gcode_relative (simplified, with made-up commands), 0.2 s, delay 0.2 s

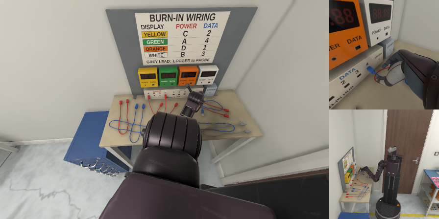R -12 -618 85, 36 -51 -78, -82 -57 -1, 15, tips 12 20 104, 13 59 105, 5 36 62, -8 34 55, -18 33 48. Base. Head -78 52. Camera 65 -76 605, 13 -60 -79, -98 -21 0

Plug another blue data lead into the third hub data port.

G91 G1 X-5.0 Y13.9 Z0.1 A0.1 B-0.4 C7.8 S15.1
